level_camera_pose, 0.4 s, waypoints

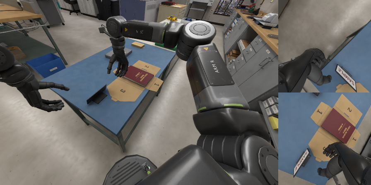R -125 333 429, -38 74 -55, 43 67 61, 52, tips 15 13 124, 21 80 125, 4 80 126, -12 81 122, -28 83 109. L -312 333 252, 44 74 51, 49 -67 56, 52, tips 15 -14 125, 22 -80 125, 4 -80 125, -12 -81 122, -28 -83 109. Base. Camera 491, 5 75 65, 100 -6 0
R469583357462574445543567561052t500500500i500500500m500500500r500500500l500500500 L422583313544574551549433556052t500500500i500500500m500500500r500500500l500500500 B500500500

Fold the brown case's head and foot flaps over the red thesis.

L422583313544574551549433556051 B515408556
